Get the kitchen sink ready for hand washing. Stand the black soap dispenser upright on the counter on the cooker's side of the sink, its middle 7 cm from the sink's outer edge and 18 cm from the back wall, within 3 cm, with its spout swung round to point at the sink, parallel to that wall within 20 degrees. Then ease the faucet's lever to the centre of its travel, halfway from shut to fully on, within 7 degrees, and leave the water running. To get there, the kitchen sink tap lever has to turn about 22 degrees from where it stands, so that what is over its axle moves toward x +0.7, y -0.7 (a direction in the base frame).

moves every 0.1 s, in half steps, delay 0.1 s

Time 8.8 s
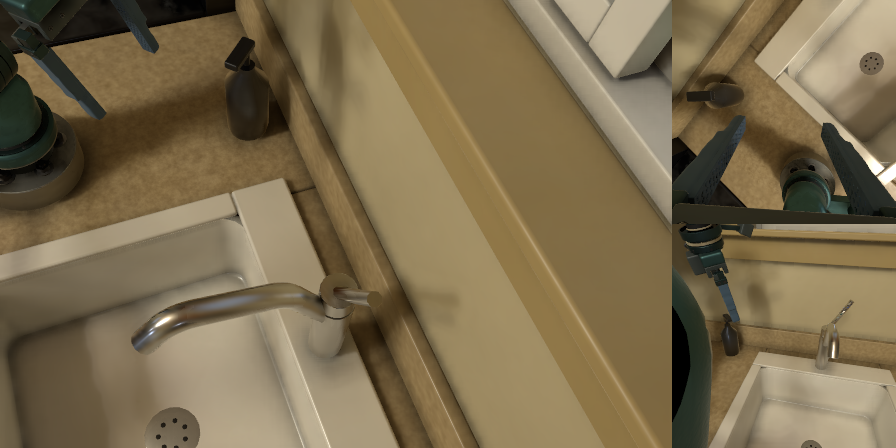C560 R456634363528596507452520415080

hold
R505512504504506500500
R511530511513514499500
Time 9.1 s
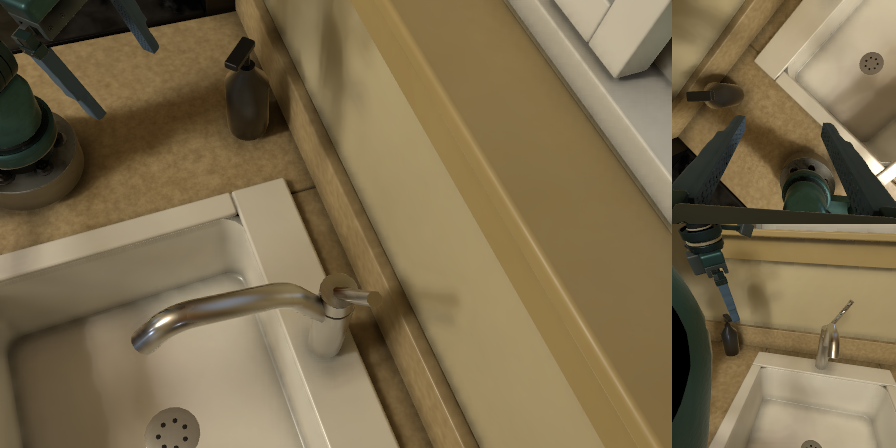C560 R456634363528596507452520415080

R520554515525526497500
R528570516536540498500
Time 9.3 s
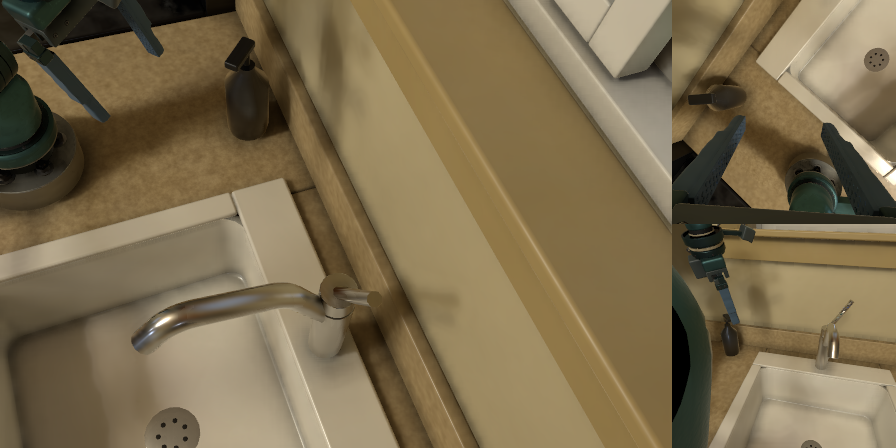C560 R457637364529595510448524418080

R531578513542550498500
R532578511544558499500
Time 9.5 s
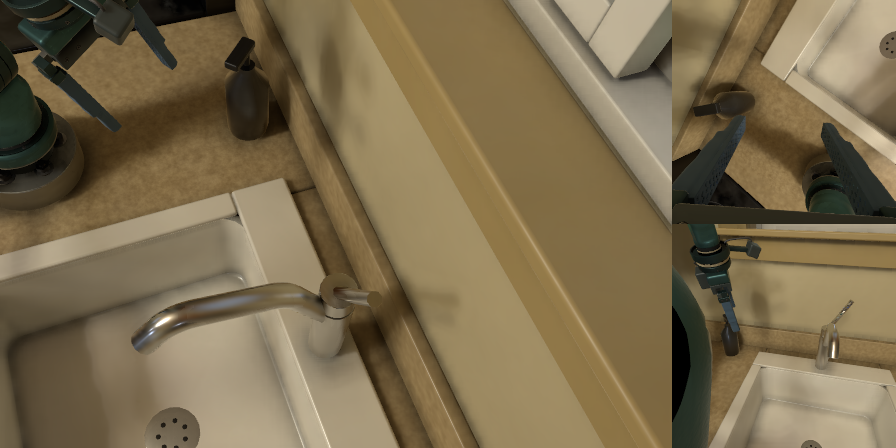C560 R460643365531594516439533428080

R530574512544560499500
R531570515546560500500
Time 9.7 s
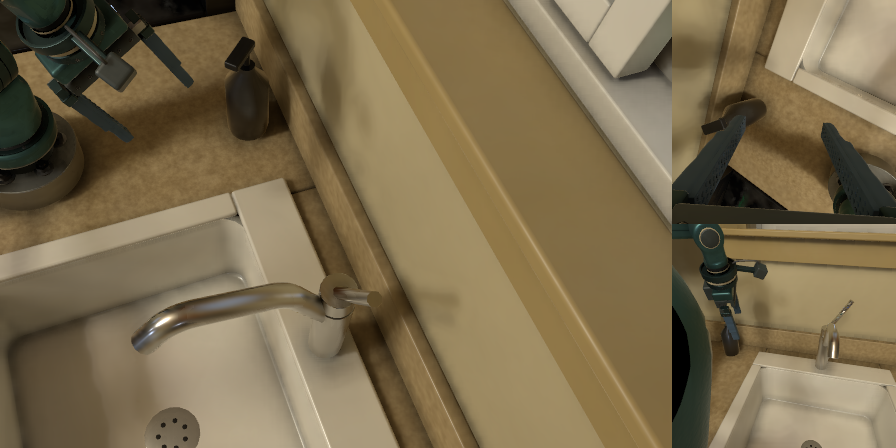C560 R463650366535591523428541444080

R528566520545558501500
R527562529547558502500
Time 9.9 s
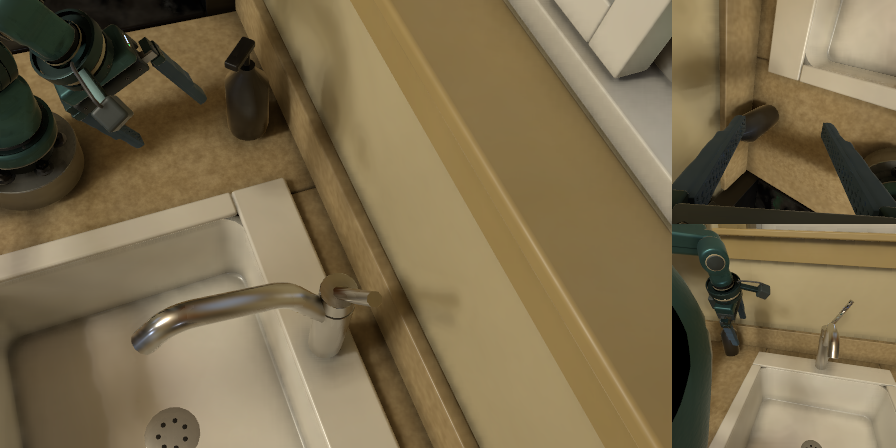C560 R465656368539587529420548464080

R527556539546558504500
R524550551546558504500
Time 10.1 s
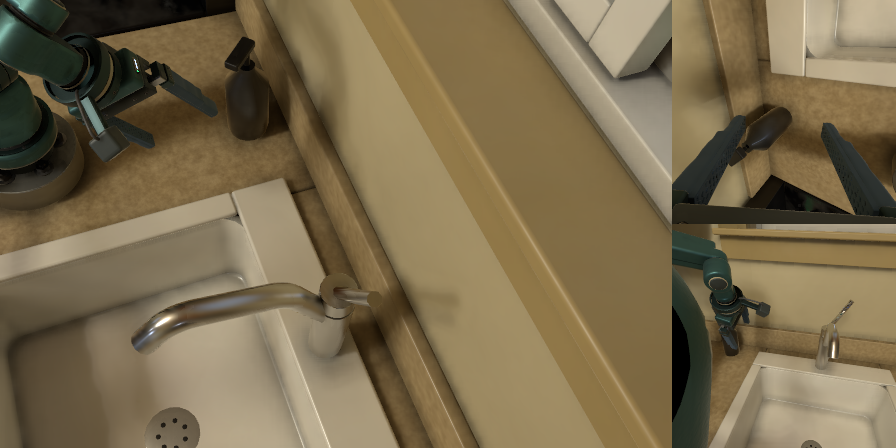C560 R467661370544583533415551485080

R524544562546558504500
R520536571547558502500
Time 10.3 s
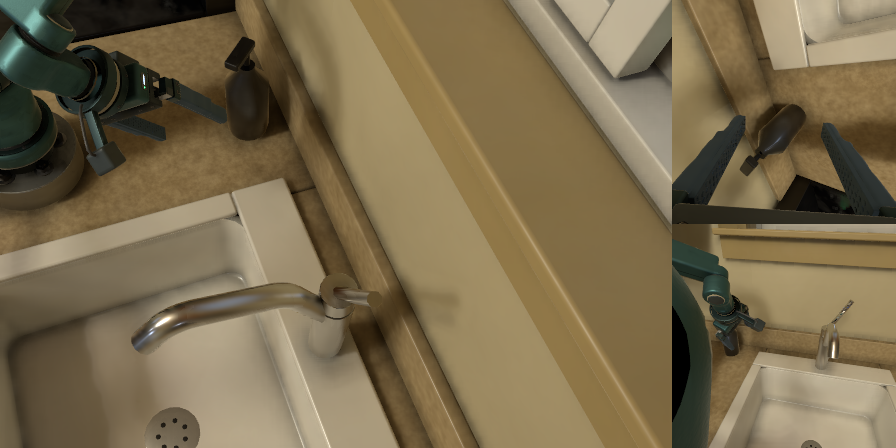C560 R470665375549579537414550506080

R520528578546556504500
R518522581545554506500
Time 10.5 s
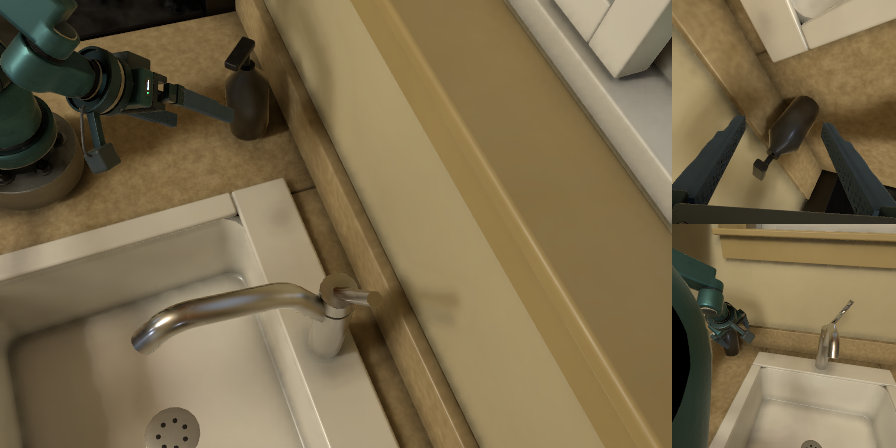C560 R472668381555574538417547528080

R516518572540546508500
R511514557533536509500
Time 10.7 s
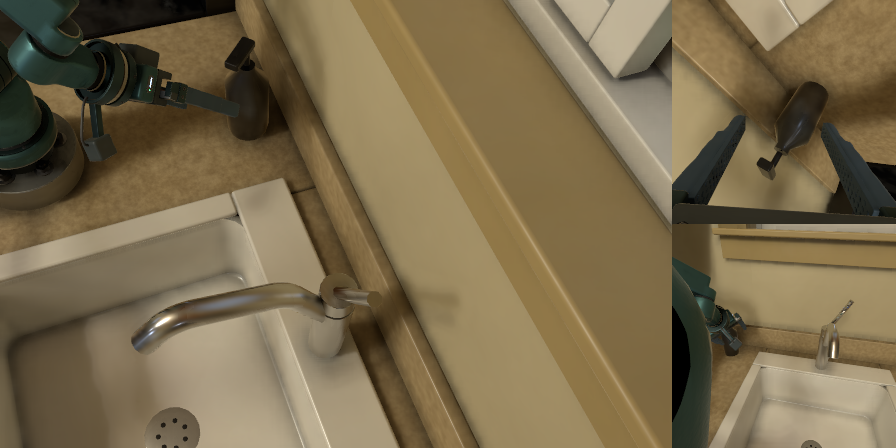C560 R473670388560570539422541547080

R506508537521522507500
hold
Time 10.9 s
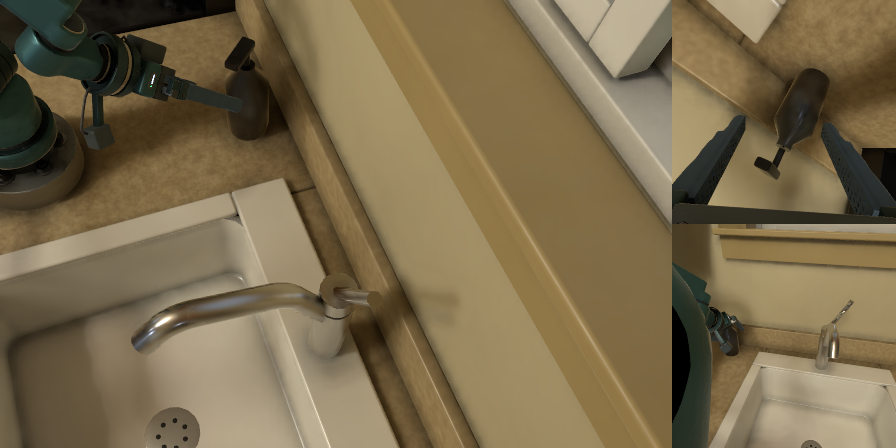C560 R474672392562568539426534558080

hold
R501500503
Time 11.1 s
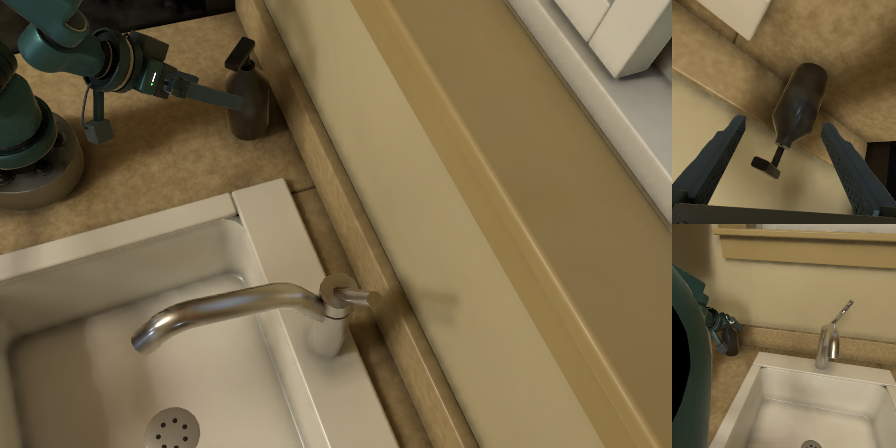C560 R474672394562568539428532561080

hold
R500500500500500500500
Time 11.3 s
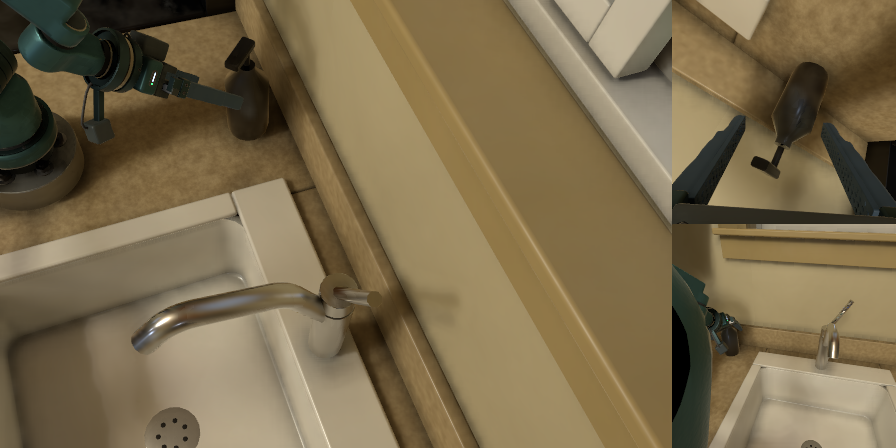C560 R474672394562568539428532561080

R501502503502504501500
R508506512508512506500
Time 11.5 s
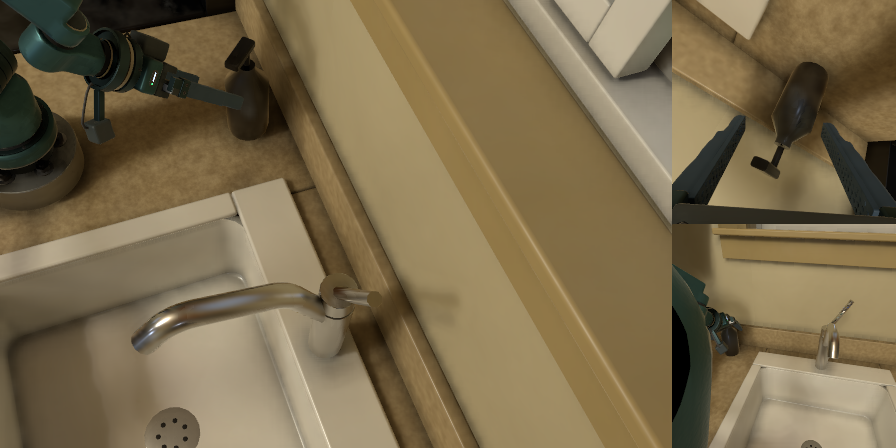C560 R474672394562568539428532561080

R515514526517524511500
R522522542526538520500
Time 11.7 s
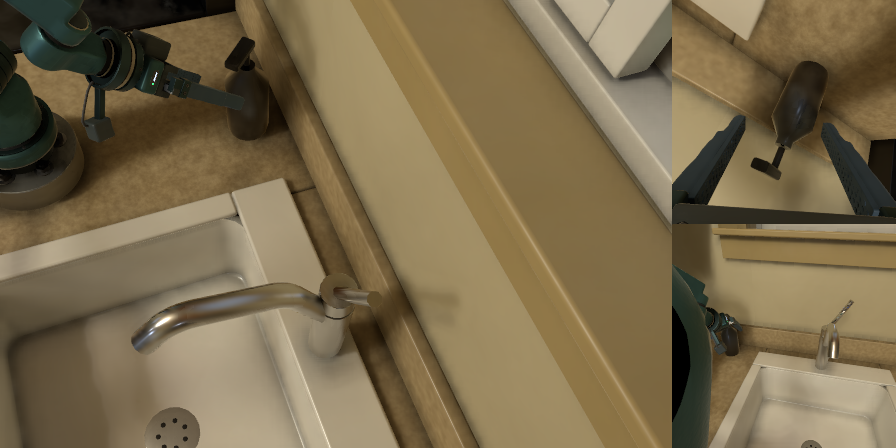C560 R475672395563568538430529565080

R524530551533548525500
R529536549533548525500
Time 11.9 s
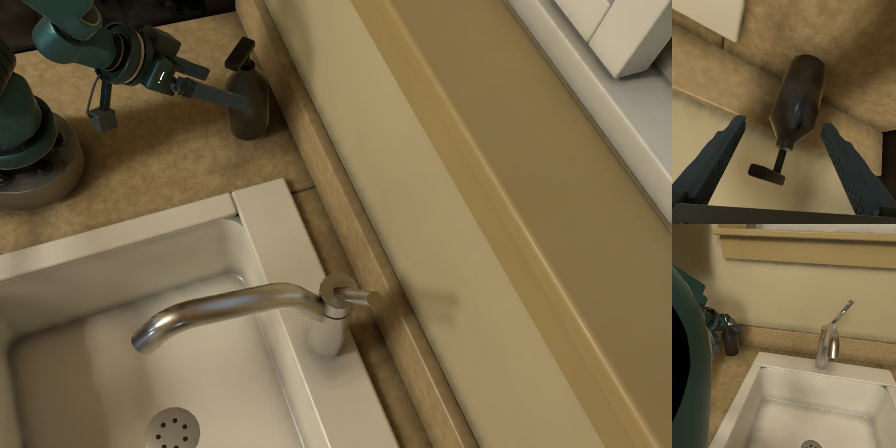C560 R477674399563569536436519575080

R533540540528542520500
R535540530518526514500
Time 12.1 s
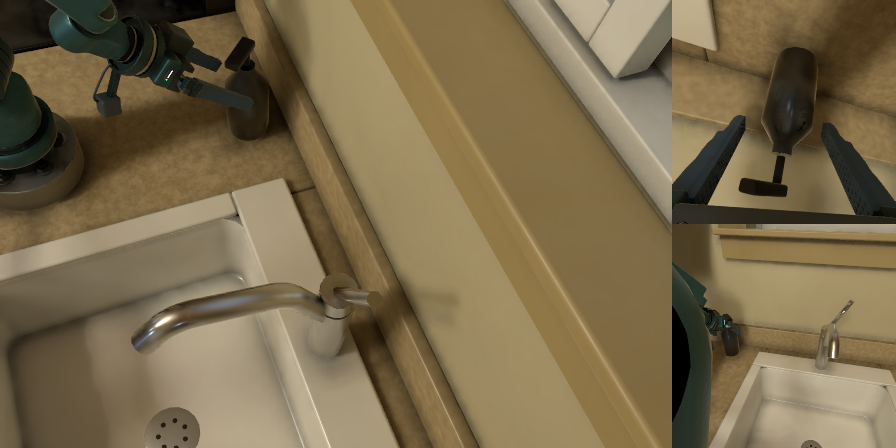C560 R480678403563570534447507584080

R535538521
R529530514504504502500
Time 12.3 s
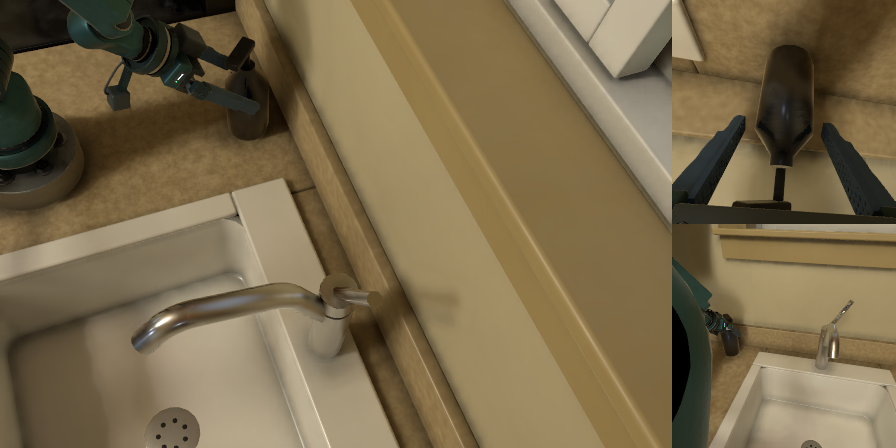C560 R482681406563571532453501588080

R522522509503502499493
R515514506501500498500
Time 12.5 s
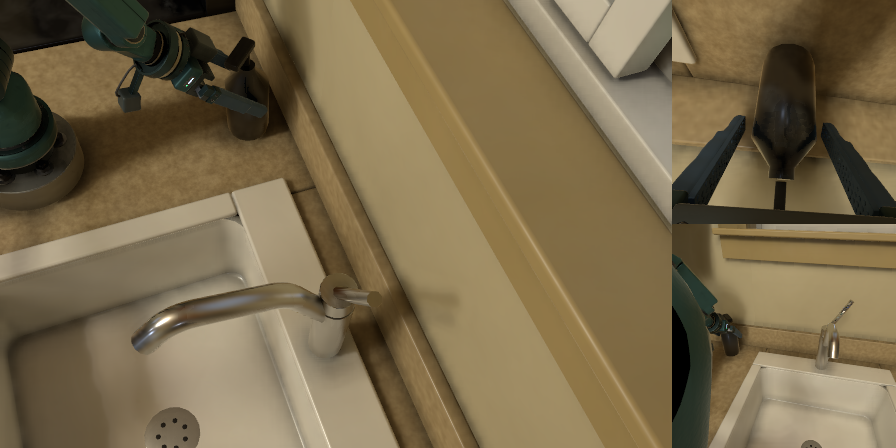C560 R485684407563571532454500589080

R507508503500500500460
R504502502500500500460
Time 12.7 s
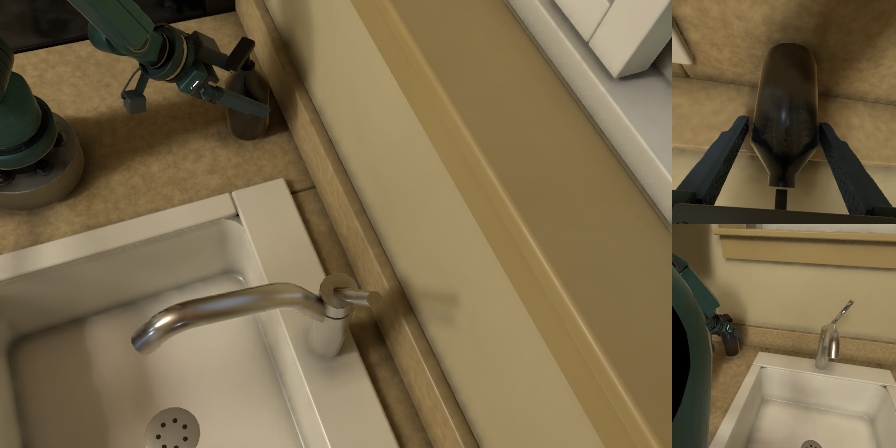C560 R486685407563570533454500589063

R502502501500500500490
R500502500500500500490
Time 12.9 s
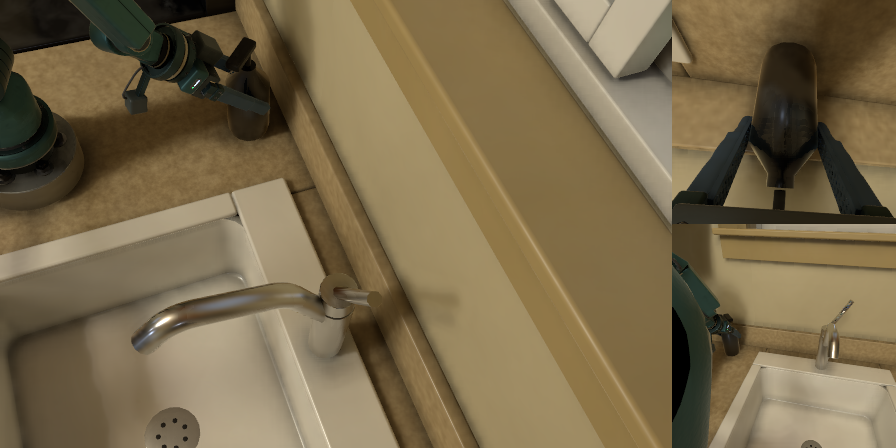C560 R486685407563571532454500589063

R500502500500500500490
hold
